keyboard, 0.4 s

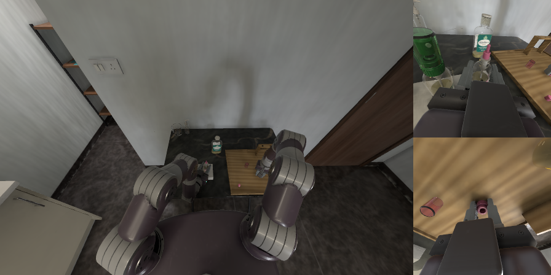R 358 866 426, 1 100 1, 89 0 -46, 25. L -3 795 452, 41 18 89, 91 0 -42, 39. Base. Head -6 49. Camera 888, 0 75 66, 100 0 0

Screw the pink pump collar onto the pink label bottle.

R> a3 r34 q1 x10 L> x10
